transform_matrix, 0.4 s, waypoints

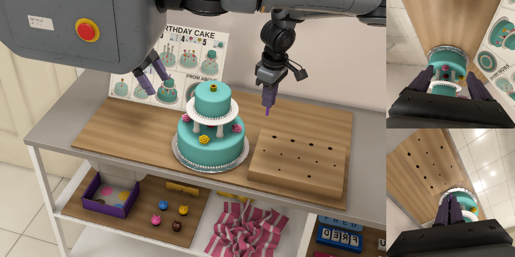R 300 -367 275, 0 0 -100, -94 33 -1, 8. L 380 -2 207, -8 -51 -85, 99 -16 1, 80. Base. Camera -750 -444 1054, 73 21 -65, 28 -96 1
right matrix: -0.331 -0.944 0.004 0.300 -0.944 0.331 -0.003 -0.367 0.002 -0.005 -1.000 0.275; gripper: 0.008
left matrix: 0.142 0.987 -0.079 0.380 0.843 -0.162 -0.513 -0.002 -0.519 0.006 -0.855 0.207; gripper: 0.080
base: 0.000 0.000 0.000

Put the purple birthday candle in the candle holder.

right matrix: -0.331 -0.943 0.000 0.330 -0.943 0.331 -0.002 -0.256 0.002 -0.001 -1.000 0.319; gripper: 0.007
left matrix: 0.141 0.987 -0.080 0.379 0.843 -0.162 -0.513 -0.002 -0.519 0.005 -0.855 0.207
